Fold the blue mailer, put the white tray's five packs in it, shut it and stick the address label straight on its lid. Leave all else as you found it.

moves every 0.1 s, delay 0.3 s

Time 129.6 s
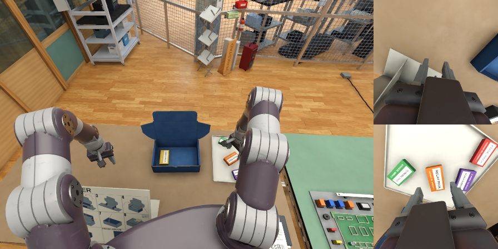C551 R564710373500600500553500415071e556591344 L406694349500600500595500532037e420580310

R500515498
R501531497500501500500
R501537497
R501533499
R500522499
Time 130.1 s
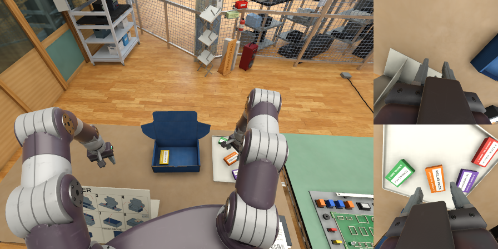C551 R564717373500600500552500415071e557597345 L406694349500600500595500532037e420580311

R499512498
R499504498
hold
hold
R500499499500500500469
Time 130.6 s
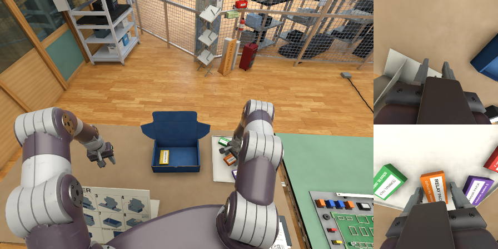C551 R564728373500600500552500415071e557607347 L406694349500600500595500532037e420580310

hold
hold
R500498499
hold
hold
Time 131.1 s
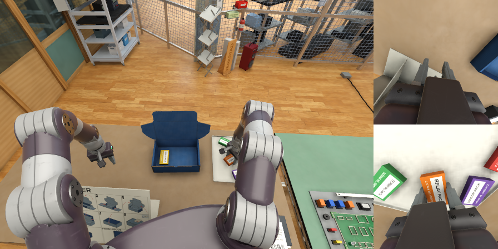C551 R564728373500600500552500415049e557607347 L406694349500600500595500532037e420580310

hold
R496475500501498500500
R491452500501496500500
R478444500500493500500
R466451499499488500500
R454463500499483500500
R446475501499480500500
R441487502499478501500
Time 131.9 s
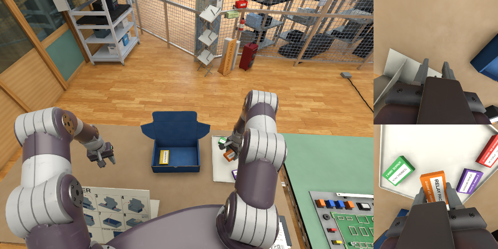C551 R558710373501600501558501419049e550588344 L406694349500600500595500532037e420580310

R440495501499478501500
R439499501500478501500
R438499501500477501500
R438499500500477501500
R439499500500477501500
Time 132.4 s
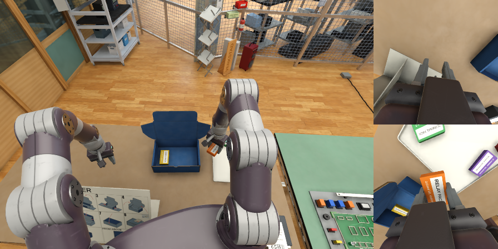C551 R530702374501600500584499445049e530583343 L406694349500600500595500532037e420580310

R439500500500477501500
R440503501500478501500
R448516500500481501500
R460532499500485501500
R477547499500491501500
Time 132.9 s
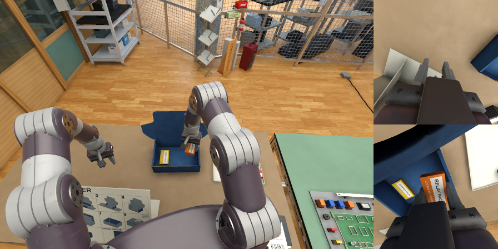C551 R499702375501600500599499483049e510587340 L406694349500600500595500532037e421580310

R492553499500496501500
R500543498
R502527498
R501513499
R501507498501500500510
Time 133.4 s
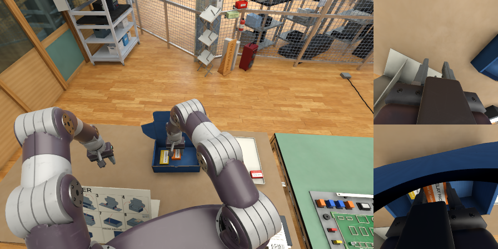C551 R485722375501600499600499501049e502608342 L406694349500600500595500532037e421580310

R501503499501500500508
R501500499500500500500
hold
hold
hold
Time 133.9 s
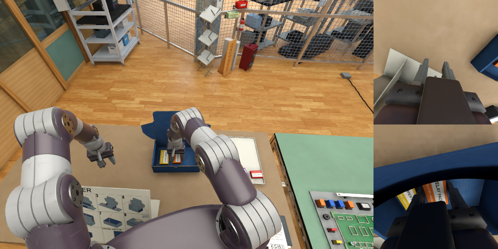C551 R485728375500600500600500501057e502612342 L406694349500600500595500532037e421580310

hold
hold
R500474499
R501449500
R508438498500503500500
R518444494499508500500
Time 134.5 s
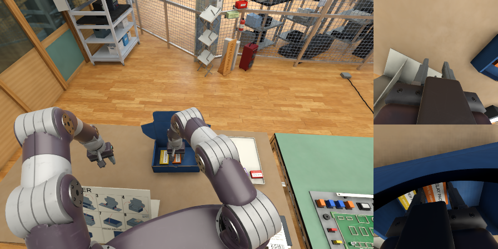C551 R485724375500600500600500501057e502609342 L406694349500600500595500532037e421580310

R536463489498516501500
R552482485497522501503
R561494483497525501500
R562498483497526501500
R562499482497527501500
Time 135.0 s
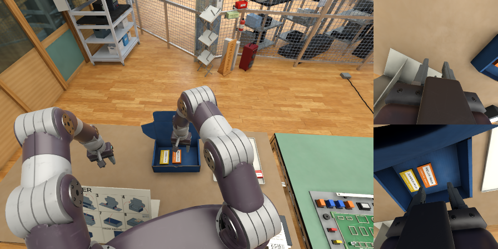C551 R498702372498600499598502481057e512585340 L406694349501600500595499532037e421580311

R562499481498527501500
R562499481498526501500
R562500481498526501500
R562500482497527501503
R561501482497527500500
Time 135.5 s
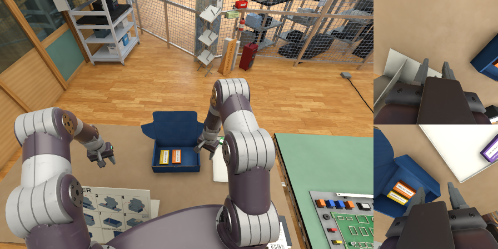C551 R529701364494600497579503438060e534580340 L406694349500600500595500532037e420580310

R560505482497526500500
R559511482498525500500
R558519482498525501500
R552523483498523501500
R533516488499515500500
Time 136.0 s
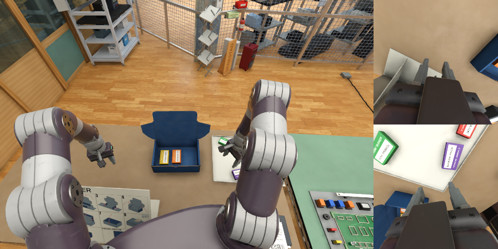C551 R560704356490599497542502409063e559582336 L406694349500600500595500532037e420580310

R513506495
hold
hold
R499499498
hold
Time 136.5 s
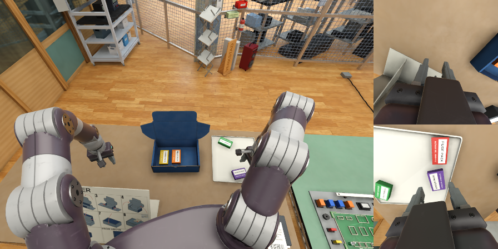C551 R574710352488599498522501402063e571588334 L405694349500600500595500532037e420580311

R500508498
R499523498
R499534498
R499536499
R499528499
